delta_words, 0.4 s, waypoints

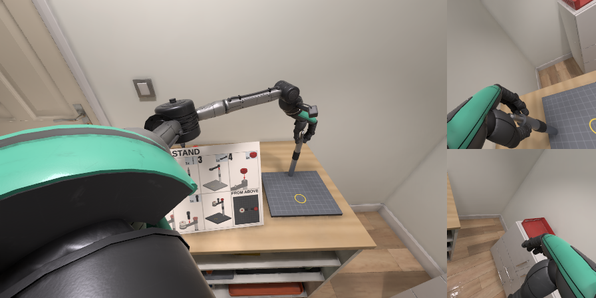R 471 204 -96, 0 100 0, 78 0 62, 96, tips 15 -12 123, 21 106 124, 4 106 125, -13 107 122, -28 104 102. L 281 378 530, -2 100 0, -94 -2 -35, 14, tips 16 -32 124, 24 -60 125, 6 -62 125, -10 -41 56, -22 -41 51. Base. Head 52 36. Camera 593, -2 61 79, 100 4 0

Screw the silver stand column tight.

R right 0 tipaway 0 L away 2 cw 42 tipright 1 close 14t500482494i498507498m500507498r500499500l500500500 B500500500 E499500
